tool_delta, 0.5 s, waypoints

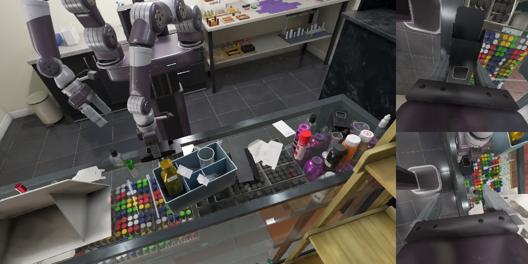R -404 486 609, 44 89 -11, 23 -24 -94, 94. L -246 651 576, 0 100 -1, 26 -1 -96, 55. Base. Camera 682, -8 70 71, 99 11 0

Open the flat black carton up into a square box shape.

R500500500 L499501500500500500515 B500500500
